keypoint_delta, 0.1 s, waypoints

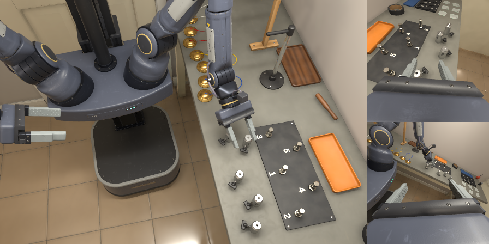R -321 653 366, 87 43 23, 42 -43 -79, 110. L 183 890 430, 35 57 -74, -91 0 -42, 56. Camera 976, -1 87 49, 100 2 0

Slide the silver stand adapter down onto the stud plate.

R500500500499500500499500500 L491500510529500505518501524
